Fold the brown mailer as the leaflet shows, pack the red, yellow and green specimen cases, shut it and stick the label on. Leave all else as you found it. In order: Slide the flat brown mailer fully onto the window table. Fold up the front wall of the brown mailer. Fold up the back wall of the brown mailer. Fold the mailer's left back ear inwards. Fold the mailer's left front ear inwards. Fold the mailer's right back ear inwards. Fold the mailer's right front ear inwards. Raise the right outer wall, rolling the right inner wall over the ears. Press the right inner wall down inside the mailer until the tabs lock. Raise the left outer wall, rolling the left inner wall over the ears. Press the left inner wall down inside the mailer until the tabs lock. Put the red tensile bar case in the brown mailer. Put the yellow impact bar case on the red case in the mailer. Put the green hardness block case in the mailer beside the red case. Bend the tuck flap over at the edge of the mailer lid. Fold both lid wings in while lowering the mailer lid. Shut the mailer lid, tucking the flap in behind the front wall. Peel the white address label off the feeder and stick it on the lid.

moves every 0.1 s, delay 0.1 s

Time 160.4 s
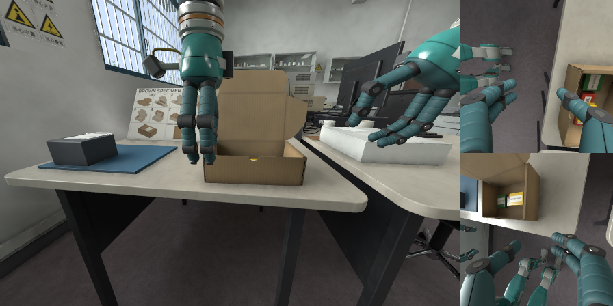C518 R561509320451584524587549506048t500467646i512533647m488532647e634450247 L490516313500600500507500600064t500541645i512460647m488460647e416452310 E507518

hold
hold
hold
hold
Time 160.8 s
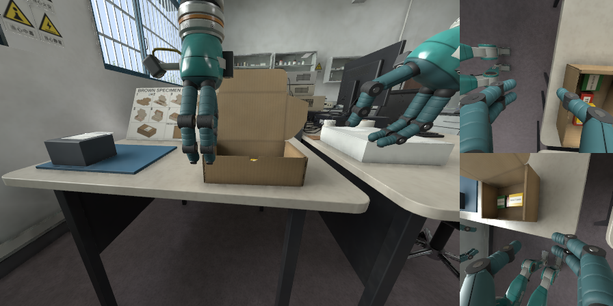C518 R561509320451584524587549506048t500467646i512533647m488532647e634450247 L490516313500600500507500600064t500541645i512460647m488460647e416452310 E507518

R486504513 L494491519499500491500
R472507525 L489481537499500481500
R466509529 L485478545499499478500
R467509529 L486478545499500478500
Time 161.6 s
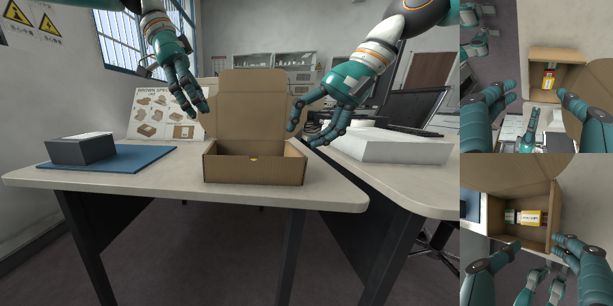C518 R539515339451584524587549507048t500467646i512533647m488532647e622457271 L482501342549587497506501600064t500541645i512460647m488460647e396456300 E507518

R495513505 L490478543498495474500e496515499
R499513501 L491479542497494473500e500517501
R500512499 L492478542496492472500
R499515499 L493479542495491471500
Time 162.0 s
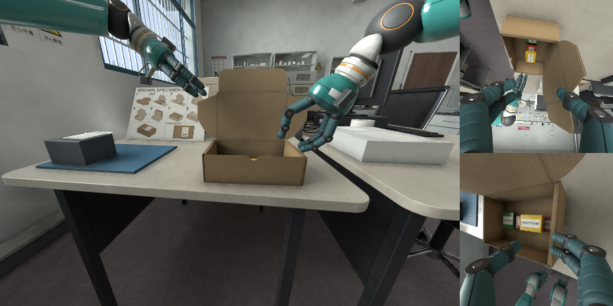C518 R537519342451584525587548507047t500467646i512533647m488529645e619460275 L479490361579561498499504600064t500541645i512460647m488460647e394464299 E507518

R498514499m500505503 L493481542495490471500
Rm500509504 L494482539496491473500
Rm500514506 L496489524497494484500
Rm500517506
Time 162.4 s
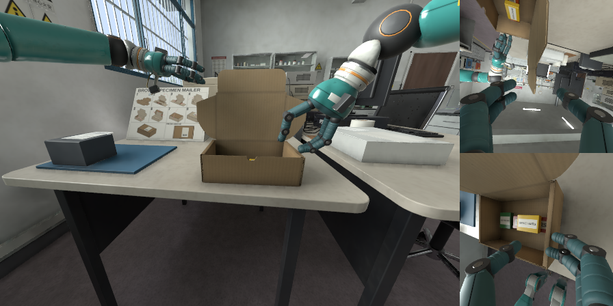C518 R538521342452584525588548507043t500467646i512533647m488522643e619461276 L476481377596528506490513599064t500541645i512460647m488460647e400474303 E507518

Rm500519506 L500500501500499499500
Rm500521506
Rm500523506
Rm500525506
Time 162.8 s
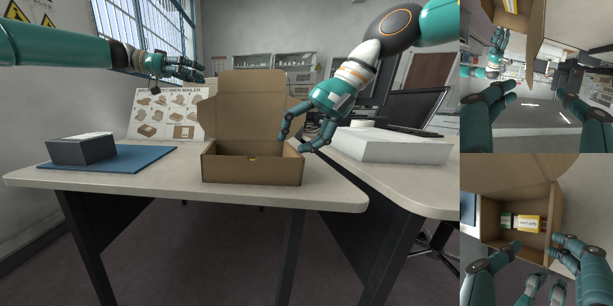C518 R537520342452584525587548507044t500467646i512533647m488523644e619461276 L476481379597523508488515598064t500541645i512460647m488460647e400475303 E507518

Rm500526506
Rm500528505 L500500503
Rm500529505 L500501503
Rm500530504
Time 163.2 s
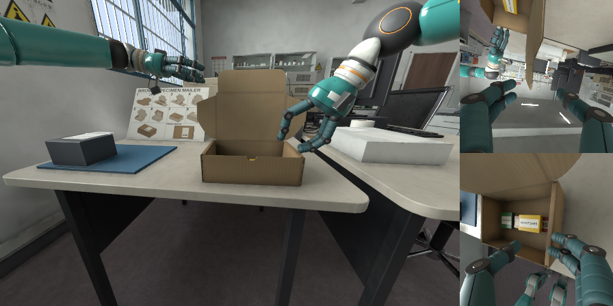C518 R537520342452584525587548507045t500467646i512533647m488525645e619460276 L476480379597523508488514598064t500541645i512460647m488460647e401475303 E507518

Rm500532504 L500501502
hold
Rm500533503
Rm500534503 L506501501t500492500i500508500m500508500
Rm500535502 L517501501500501500500t500488500i500512500m500512500
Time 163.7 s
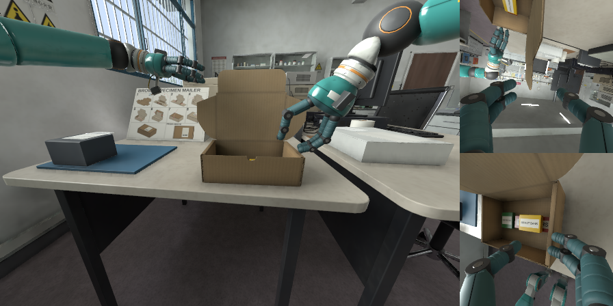C518 R537519342452584525587548507045t500467646i512533647m488526645e619460276 L476480379597523508488514598064t500541645i512460647m488460647e401475303 E507518

Rm500536502 L524501500t500488500i500512500m500512500
L524501500t500496499i500503499m500503499
Rm500537501 L522501500500500500500t500485496i500511497m500512497
L522501500t500498500i500502500m500502500
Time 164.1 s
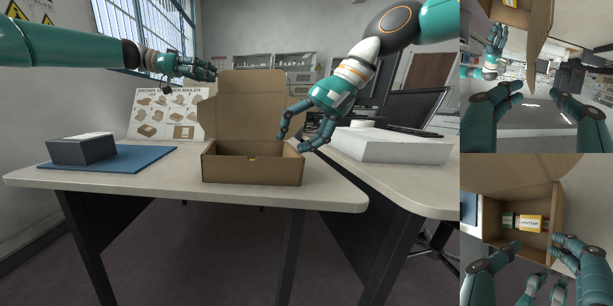C518 R537519342452584525587548507046t500467646i512533647m488527645e619460276 L486480379597523507489514598042t500530645i512471646m488471646e404476305 E507518

Rm500538501 L517501500t500486497i500511498m500512498
L508501501t500503502i500499501m500499501
Rm500538500 Li500499501
Rm500539500
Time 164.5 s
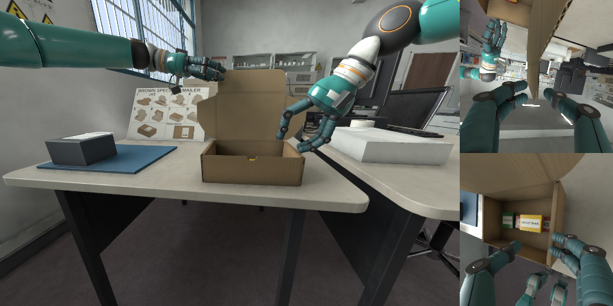C518 R537519342452584525587548507046t500467646i512533647m488528645e619460276 L492480378597523507489514598027t500522644i512477645m488478646e406476306 E507518

L501501502
Rm500539500
Lt500501500
L501502503
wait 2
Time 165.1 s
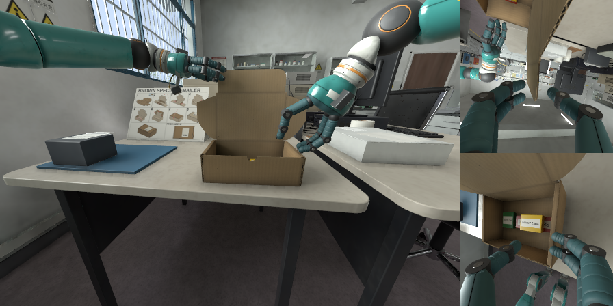C518 R537519342452584525587548507047t500467646i512533647m488529645e619460276 L492480378597523507489514598034t500526645i512475646m488475646e407476307 E507518

Rm500540499
hold
Lt500496500i500504500m500503500
Lt500495500i500505500m500504500
Lm500504500
Lt500495500i500505500m500504500
Lt500495500i500505500m500504500
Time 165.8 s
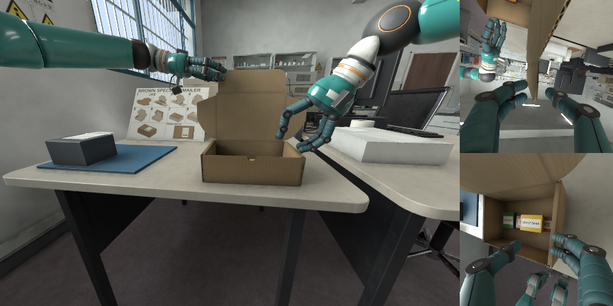C518 R536519342451584525587548507047t500467646i512533647m488530645e619460276 L492480379597523507489514598027t500522645i512479646m488478646e407476307 E507518

Lt500495500i500505500m500504500
Lt500495500i500505500m500504500
Lt500495500i500505500m500504500
Lt500495500i500505500m500504500
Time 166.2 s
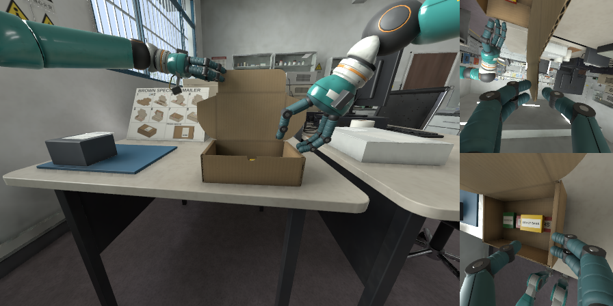C518 R536519342451584525587548507047t500467646i512533647m488530645e619460276 L492480379597523507489514598016t500517645i512484646m488483646e407476307 E507518

Lt500495500i500505500m500504500
Lt500495500i500505500m500504500
Lt500495500i500505500m500504500
Rm500539500 Lt500495500i500505500m500504500
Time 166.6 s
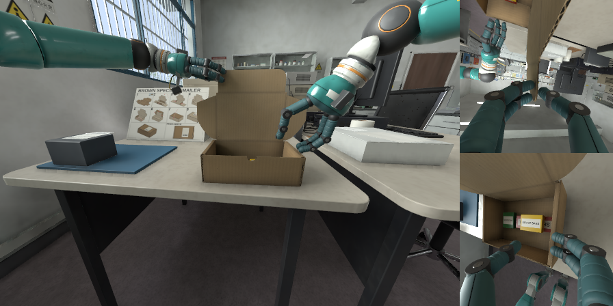C518 R536519342451584525587548507047t500467646i512533647m488530645e619460276 L492480379597523507489514598005t500511645i512490647m488487646e407476307 E507518

Lt500498500i500501500m500504500
Lt500501499m500504500
Rm500538500 Lt500498499i500503499m500501500
Lt500489495i500509496m500506497
Lt500480491i500515494m500511495
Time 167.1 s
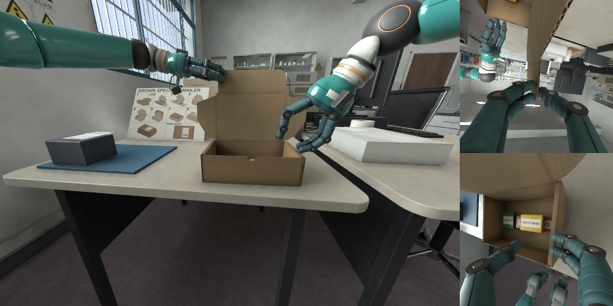C518 R536519342451584525587548507047t500467646i512533647m488530645e619460276 L492480379597523507489514598002t500510646i512491647m488491647e407476307 E507518

L501501501502500500500t500476487i500519491m500516492
L501502499514501499500
L500502497526503498500m500516492
L500503495532503498500i500519490
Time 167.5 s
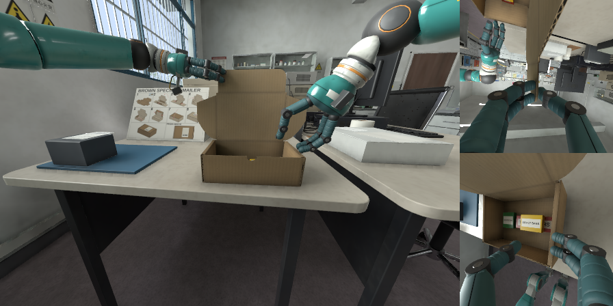C518 R536519342451584525587549507047t500467646i512533647m488530645e618460276 L492480378597521508490505599000t500507645i512492647m488492646e406477306 E507518

L500503495533503499500i500520490m500514493
L500504495532503500500
L500506495533503500500i500523489m500511494
L500507495533503500500
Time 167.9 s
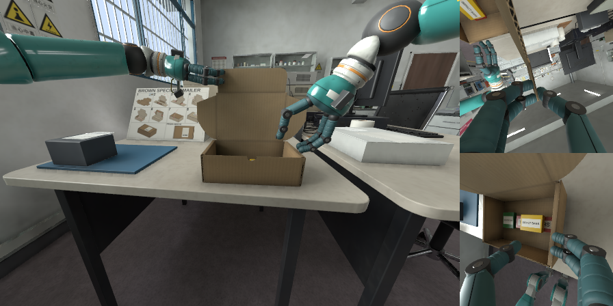C518 R536519342451584525587549507047t500467646i512533647m488530645e619460276 L492480375598515512496458591000t500507645i512489647m488495645e402484303 E507518

L500508495533504500500m500509496
L500508494534503500500
L500509494534502501500
L500510494533502501500
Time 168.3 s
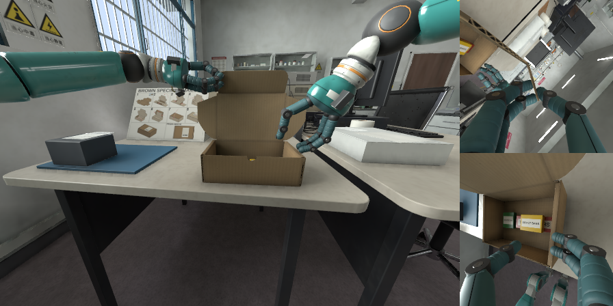C518 R536519342451584525587549507047t500467646i512533647m488530645e618460276 L491482371599509513500420560000t500507645i512489647m488495645e401492299 E507518

L500512495533501500500i500525487
L501515496534500499500
L501518497534500498500
L501520499534500498500
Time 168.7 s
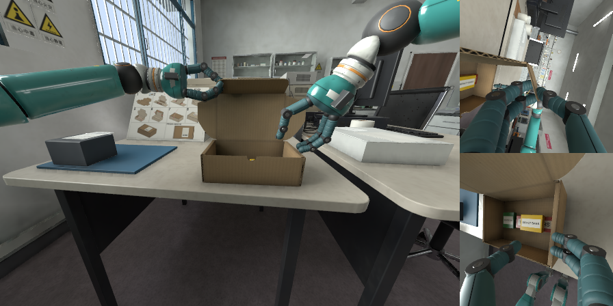C518 R536519342451584525587549507047t500467646i512533647m488530645e619460276 L491487368599503514501401514000t500507645i512489648m488495645e402502295 E507518

Rm500537500 L501520502531500498500
L501514503520500498500
L501505502505500499500
L501497501487500501500
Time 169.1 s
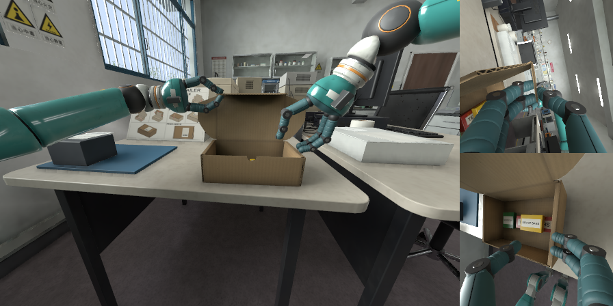C518 R536519342451584525587548507047t500467646i512533647m488530645e619460276 L491494367599494513498404472000t500507645i512490647m488494645e407512292 E507518

L501491501473500503500
L501489502467500503500
L501489503466500503500e485471508
L501489504467500503500
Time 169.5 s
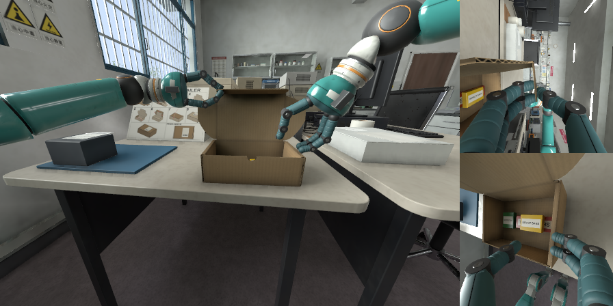C518 R536519342451584525587548507047t500467646i512533647m488530645e619460276 L491490367599501513500400505000t500507645i512491647m488494645e403505294 E507518

L501489506467500503500i500522489m500512494
L501490508466499503500
L501491508469499502500
L501495505481500501500
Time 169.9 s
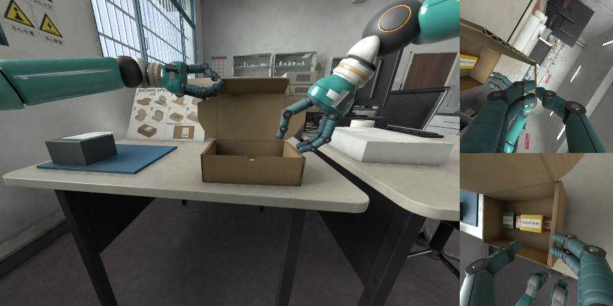C518 R536519342451584525587548507047t500467646i512533647m488530645e619460276 L491485369599511510504416553000t500506645i512492647m488493645e400493298 E507518

L501499503493500501500
hold
hold
Rt500504500i500495500m500520503 Lt500484491i500516492m500510495
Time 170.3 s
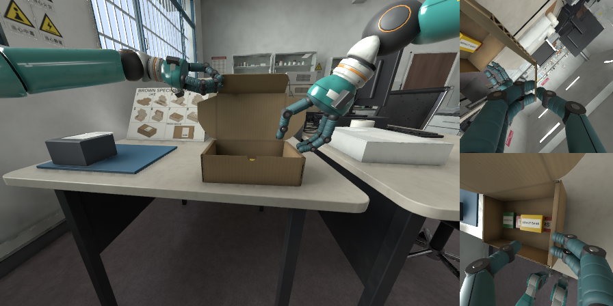C518 R536519342451584525587548507047t500467646i512533647m488530645e619460276 L491484370599514508505426567000t500506645i512492647m488492645e401489300 E507518

Rt500505500i500494500m500507503 Lt500494498i500506498m500504499
Rt500505500m500504502 Lt500501500i500499500m500499500
R501513499t500503499i500498499m500502502 Lt500502500i500498500m500498500
Rt500504499i500498499m500503503 L501501501t500503500i500497500m500497500
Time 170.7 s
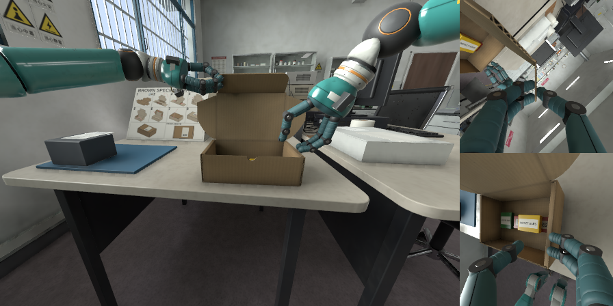C518 R537520342452584524588548507038t500471646i512528647m488524643e619461276 L491484370599514509505426567000t500507645i512491647m488492646e400489300 E507518

Rt500503499m500505503 Lt500504500i500496500m500496500
Lt500514500i500489500m500487501
Lt500517500i500486499m500485501
Lt500513500m500488501
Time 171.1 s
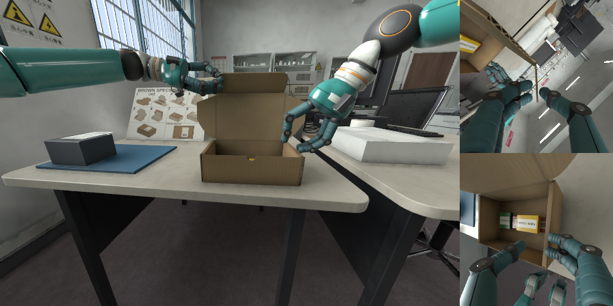C518 R538521342452584525588548507032t500475645i512526646m488521642e619461276 L491484370599514509505426567010t500513646i512486647m488487646e400489300 E507518

Lt500507500
hold
hold
L497501501
L486501502499500500500
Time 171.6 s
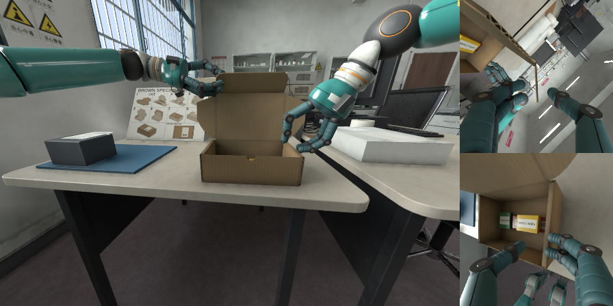C518 R538521342452584525587548507032t500475645i512526646m488520642e619461276 L491484370599514509505426567035t500526646i512474646m488475647e400489300 E507518

L473501503498500500500
L465501505495498500500
L461502506490495500500
L460504507483491500500
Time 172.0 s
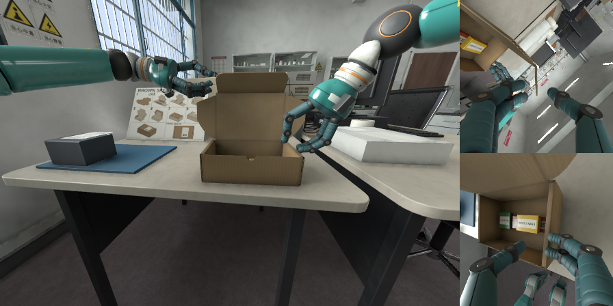C518 R538521342452584525587548507032t500475645i512526646m488520642e619461275 L481484371598515509504429570035t500527646i512474646m488475647e396488297 E507518

R496506498 L461507509476488501500
R494497498 L469512509474488502500
R492486498 L480518508474489502500
R498473499500501501500 L491523506475490503500
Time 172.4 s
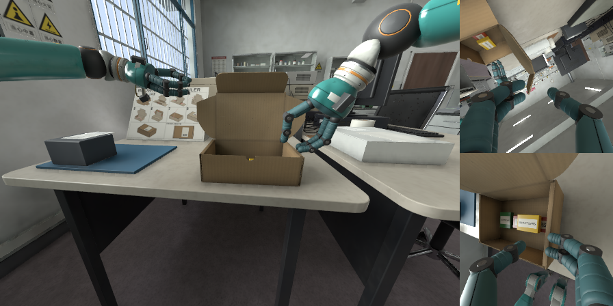C518 R537520342452584524587548507033t500475645i512526646m488523644e618460276 L465487374596521519492454589035t500527646i512474646m488475647e388483292 E507518

R509465499500501502500t500504499i500496499m500497500 L500527505477491503500
R529474499500499505500t500505499i500495499m500496500 L504529504477492504500
R545488500500498508500t500498501i500500501m500499501 L506528504478493504500
R551497502498500511500i500502501 L504517503487495502500
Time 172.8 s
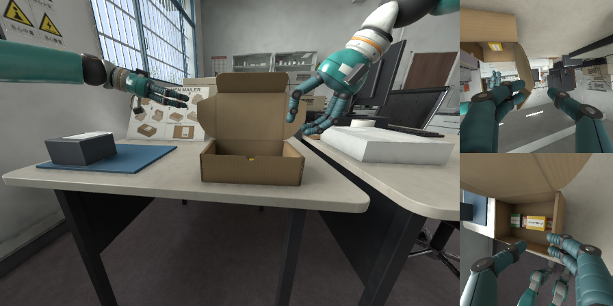C518 R542508341449582524586551507030t500477644i512523645m488525646e622457271 L463499376592533523480489597035t500527646i512474646m488475647e388481292 E507518

R548499505495503513500 L501507501
R533499509490508513500e505505493
R518499512485513513500 L500500500
R508499513482515513500
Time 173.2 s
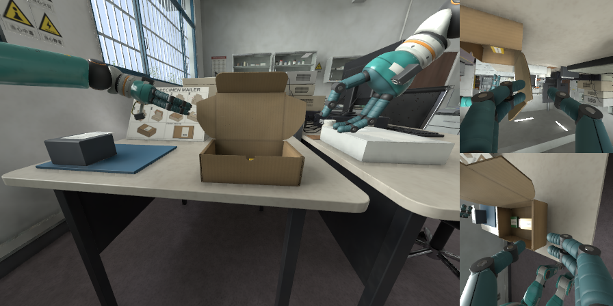C518 R561506344436574521575566497035t500474645i512525646m488526647e628460263 L464503377590537523475500597035t500527646i512474646m488475647e388481293 E507518

R504500512482515512500
R503500512483515511500
R502500512483514510500
R501500512483514510500
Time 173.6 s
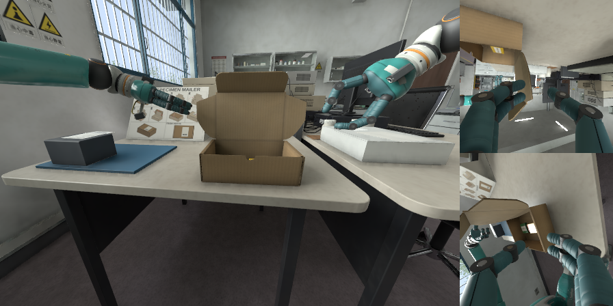C518 R563505348428567518560573467035t500474645i512525646m488526647e626462266 L464503377590537523475500597035t500527646i512474646m488475647e388481293 E507518

R500499512483515511500
R501499511483515511500
R501500511483514510500
R501500512484514510500
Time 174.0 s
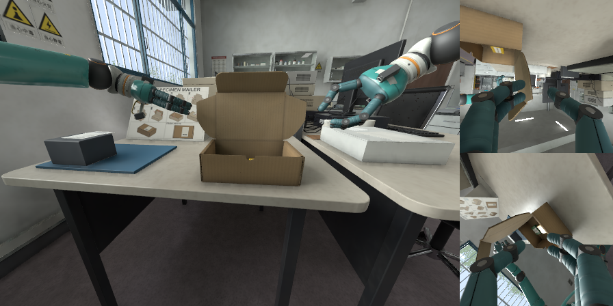C518 R563505354421559517537568437035t500474645i512525646m488526647e623465270 L464503377590537523476499597035t500527646i512474646m488475647e388481293 E507518

R500499512484515511500
R501499511483515511500
R501499511483514510500
R501499512483514510500
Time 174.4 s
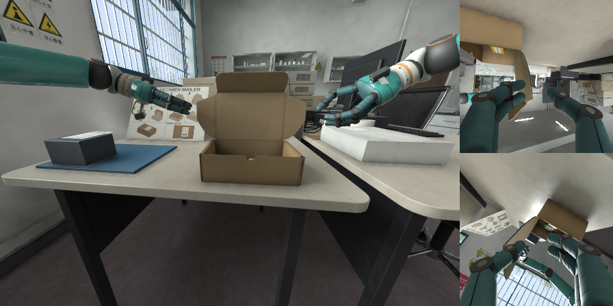C518 R564504359416551521511553416035t500474645i512525646m488526647e621467273 L464503377590537523476499597035t500527646i512474646m488475647e388481293 E507518

R500499512483514511500
R500499511484515511500e498499503
R501499511484515510500
R501498511483514510500
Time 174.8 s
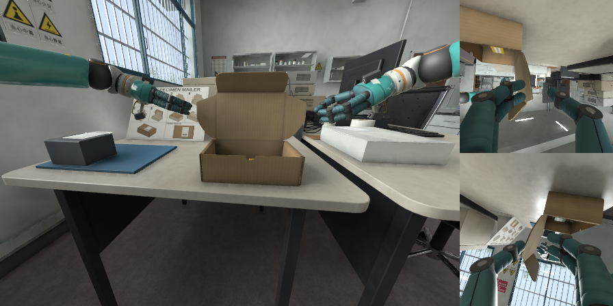C518 R564504365414542528481524405035t500474645i512525646m488526647e620469274 L464503377590537523476500597035t500527646i512474646m488475647e388481293 E507518

R500500510484513510500
R500499507491509506500
R500500502497503502500
hold
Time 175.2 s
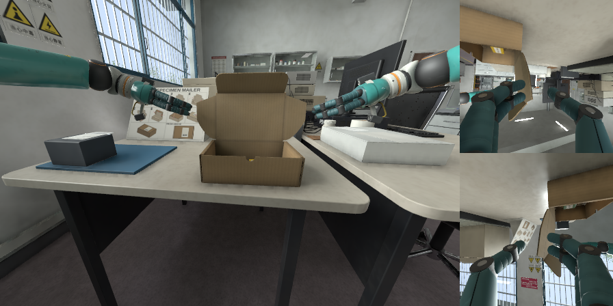C518 R564503369414538535463500407035t500474645i512525646m488526647e619469275 L464504377590537523476500597035t500527646i512474646m488475647e388481293 E507518

hold
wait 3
L499499498
hold
L499500499499500500500
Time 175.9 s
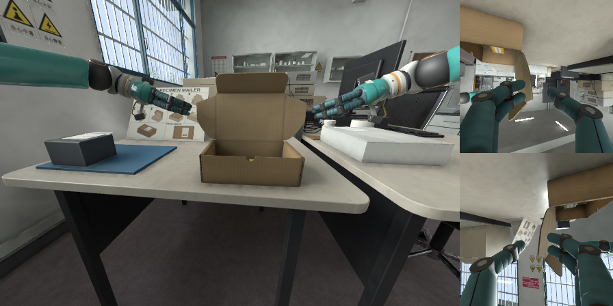C518 R564503369414538535463500407035t500474645i512525646m488526647e619469275 L464504377590537523476499597035t500527646i512474646m488475647e388481293 E507518

hold
hold
R488501501 L512500501500501500500
R477501503500501500500 L524500502
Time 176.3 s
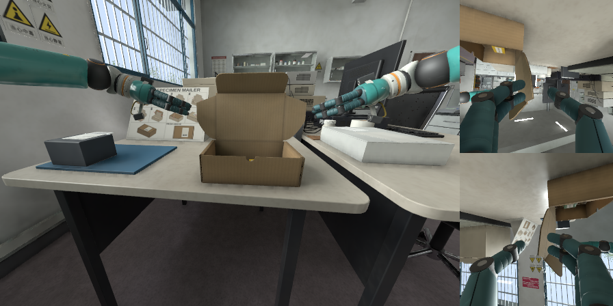C518 R564503369414538535463500407035t500474645i512525646m488526647e619469275 L464503376590537523476500597035t500527646i512474646m488475647e388481293 E507518

R473501504 L527501501
R476500503 L524501499
R485500501 L514499498
L505500499
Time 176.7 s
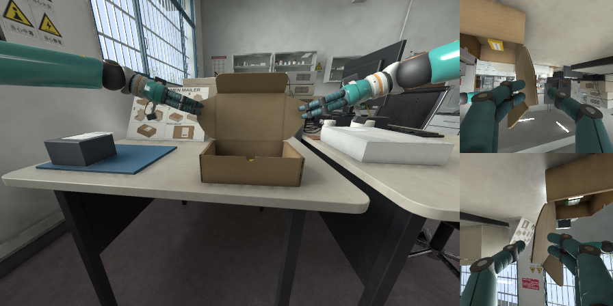C518 R553504370414538535462500408035t500474645i512525646m488526647e617469277 L474503377590537522476500597035t500527646i512474646m488475647e392482296 E507518

hold
hold
Rt500504500i500496500m500496500 Lt500496500i500504500m500505500
Rt500505500i500495500m500495500 Lt500495500
Rm500495500 Lt500495500i500504500m500505500
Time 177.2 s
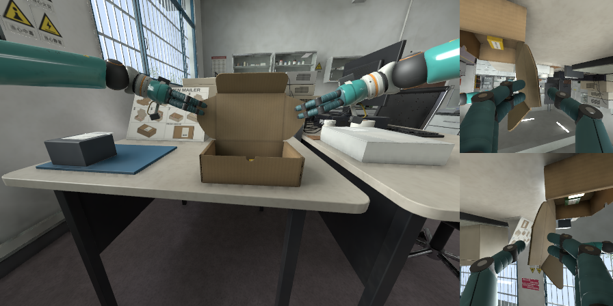C518 R552504370414538535462500408034t500474645i512525646m488525647e617469277 L476503377590537522476500597034t500526646i512475646m488476647e392482296 E507518

Rt500505500i500495500m500495500 Lt500495500i500504500m500506500
Rt500505500i500495500m500495500 Lt500495500i500504500m500505500
Rt500505500m500495500 Lt500495500i500504500m500506500
Rt500505500i500495500m500495500 Lt500495500i500504500m500506500
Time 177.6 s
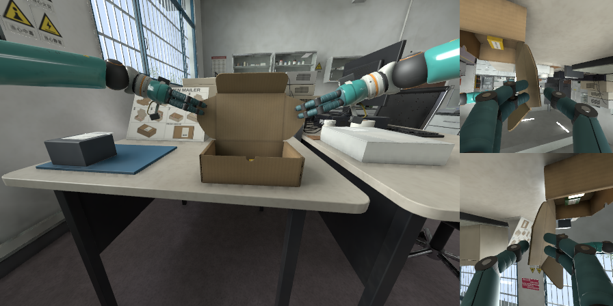C518 R552504370414538535462500408022t500481645i512519646m488519647e617469277 L476503377590537522476500597021t500520646i512480646m488482647e392482296 E507518

Rt500505500i500495500m500495500 Lt500495500i500504500m500506500
Rt500505500i500495500m500495500 Lt500495500i500504500m500506500
Rt500505500i500495500m500495500 Lt500495500i500504500m500506500
Rt500505500i500495500m500495500 Lt500495500i500504500m500506500
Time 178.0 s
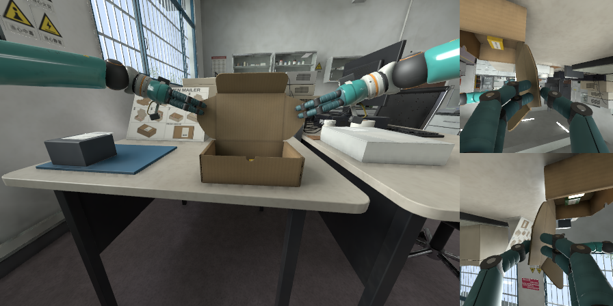C518 R552504370414538535462500408010t500486645i512513647m488513647e617469277 L476503377590537522476500597010t500514646i512484646m488489647e392482296 E507518

Rt500505500i500495500m500495500 Lt500495500i500504500m500501499
Rt500499500i500495500m500495500 Lt500497500i500505500
Ri500499500m500495500 Lt500500499i500505500
Rt500506497i500496498m500497498 Li500505500
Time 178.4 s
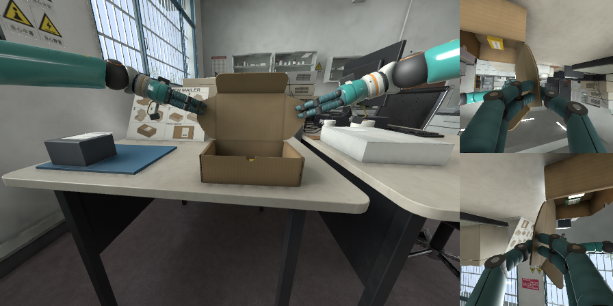C518 R552504370414538535462500408002t500490646i512509647m488509647e617469277 L476503377590537522476500597003t500509646i512489646m488490647e392482296 E507518

Rt500513495i500494497m500495497 Lt500495498i500502499m500503499
Rt500516493i500492496m500493496 L500500500t500489496i500504498m500507498
Ri500491496m500492496 Lt500485494i500507496m500510496
Rt500512494 Li500509496m500510496
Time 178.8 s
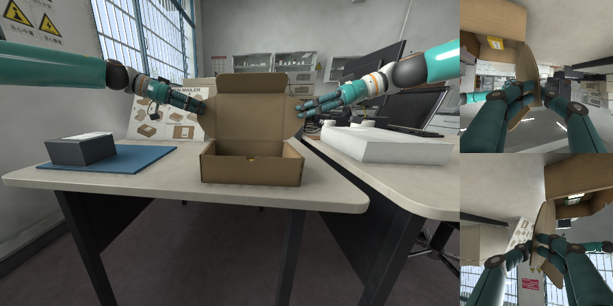C518 R552504370414538535462500408000t500491645i512508647m488507646e617469277 L476503377590537522476500597002t500510645i512490647m488491646e392482296 E507518

Ri500490496 Le498490501
Le498482503
Lm500510496e498480502
Le499480502
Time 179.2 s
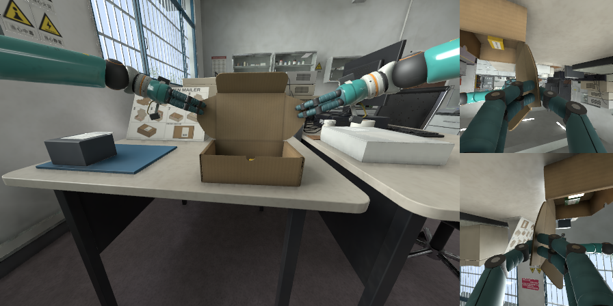C518 R552503370414538535462500408000t500491645i512508646m488507646e617469277 L476503377590537521477500597000t500507645i512490646m488491646e392477297 E507518

Le500481502
L500500501501500501500e502481503
Le502482502
Le503483503
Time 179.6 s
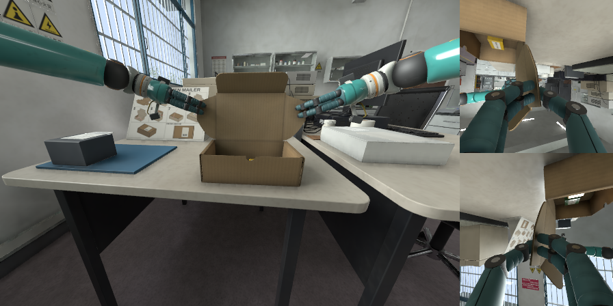C518 R552503370414538535462500408000t500491645i512508646m488507646e617469277 L476503377590537521477500597000t500507645i512490646m488491646e392469297 E507518

L499500500e503483502
Le504484503
Le505483503
Le506482503
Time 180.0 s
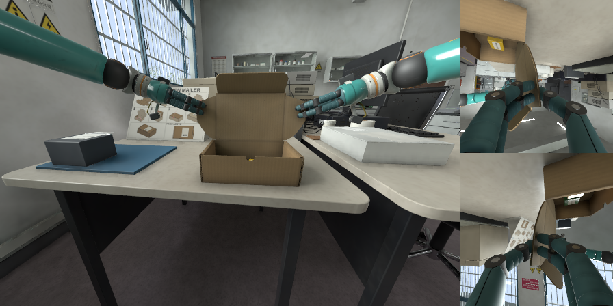C518 R552503370414538535462500408000t500492645i512508646m488507646e617469277 L476503376590537521477500597000t500507645i512490646m488491646e393462298 E507518

Le506485503
Le506485502
R498499495501506500500 L500499496500494500500
R495498487501515500500 L502498487500485500500
